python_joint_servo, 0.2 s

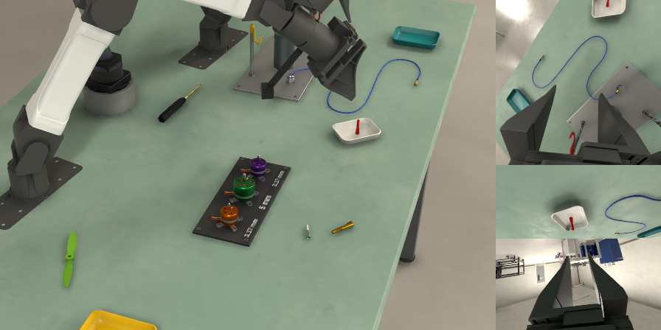R joints 48 32 80 17 94 4, 450 115 99, 57 52 -64, -67 74 0, 32. L joints -15 -29 136 47 80 115, 332 300 121, 46 -6 -88, -71 -62 -33, 75. Camera 920 -1092 857, -39 71 -58, 87 49 0
right.servo_j([0.833, 0.564, 1.404, 0.298, 1.643, 0.067])
right.gripper.move(0.032)
left.servo_j([-0.261, -0.508, 2.367, 0.826, 1.390, 2.001])
left.gripper.move(0.075)

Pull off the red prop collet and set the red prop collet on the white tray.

finish()
